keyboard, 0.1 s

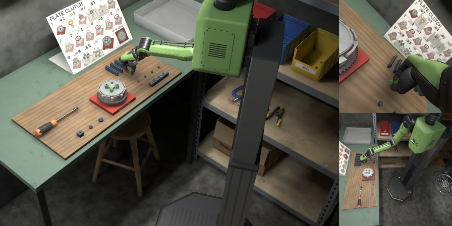R -140 1417 1778, 7 99 10, -81 0 59, 4, tips 15 33 124, 16 60 125, 7 45 63, -10 43 56. Base. Camera 2317, 3 69 73, 100 -4 0

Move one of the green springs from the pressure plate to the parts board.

> f3 x4
